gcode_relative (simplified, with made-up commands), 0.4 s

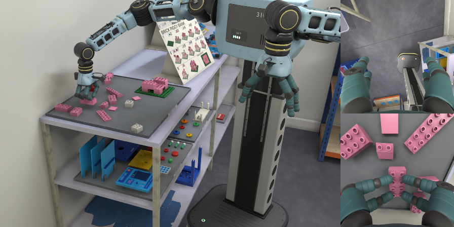R 374 -611 43, 1 0 -100, 94 34 1, 14, tips 19 -15 109, 19 15 109, -19 15 109, -19 -15 109. L 506 235 328, 0 0 -100, 0 -100 0, 112, tips 19 66 131, 19 -66 131, -19 -66 131, -19 66 131. Base. Camera 1358 523 728, -73 -51 -45, -58 81 2

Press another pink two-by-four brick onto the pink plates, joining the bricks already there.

T1 G91 G1 X-102.2 Y24.5 Z34.1 A-0.1 B0.1 C-29.0 S0.0
T2 G91 G1 X-0.5 Y0.0 Z0.2
